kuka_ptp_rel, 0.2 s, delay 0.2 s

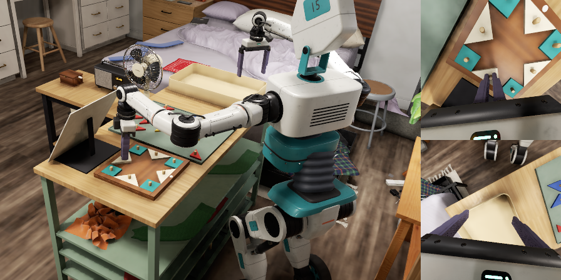R joints 107 11 -87 60 -78 104 -129, 544 -70 961, 0 0 -100, 0 100 0, 128. L joints 83 107 -81 93 -92 90 -112, 269 651 818, 1 7 -100, -99 15 0, 10. Torso joints 230. Base. Camera -965 1003 1687, 74 -43 -52, -46 -89 8

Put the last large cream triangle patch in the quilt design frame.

L: PTP_REL {A1 -0.01, A2 -0.10, A3 0.03, A4 -0.03, A5 -0.01, A6 0.02, A7 0.07}
L: GRIP(27.1)
